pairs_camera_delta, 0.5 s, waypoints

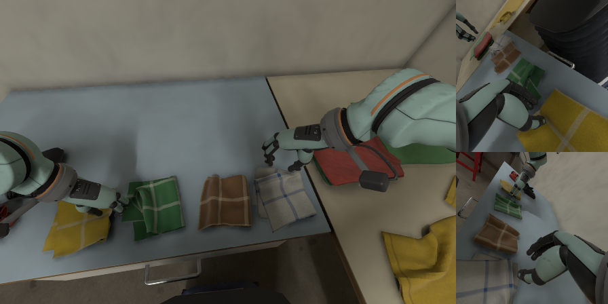R 109 25 379, -4 57 82, -91 -35 20, 29, tips 12 19 104, 18 61 105, 3 60 106. L -261 131 407, -25 58 77, -96 -3 -28, 23, tips 13 -22 105, 18 -57 105, 3 -57 105. Base. Head -5 38. Camera 566, 3 -58 -82

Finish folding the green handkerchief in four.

R: position x=+0 y=+0 z=+0 rotation rx=+0.0 ry=+0.3 rz=+0.3 grip=-1 thumb thumb_x=+0 thumb_y=+1 thumb_z=+0 index index_x=+0 index_y=+0 index_z=+0 middle middle_x=+0 middle_y=+0 middle_z=+0 | L: position x=+11 y=-1 z=+1 rotation rx=+0.9 ry=+6.1 rz=-4.2 grip=+5 thumb thumb_x=+0 thumb_y=+2 thumb_z=+0 index index_x=+0 index_y=-3 index_z=+0 middle middle_x=+0 middle_y=-3 middle_z=+0 | base forward=+0 left=+0 turn_left=+0.0
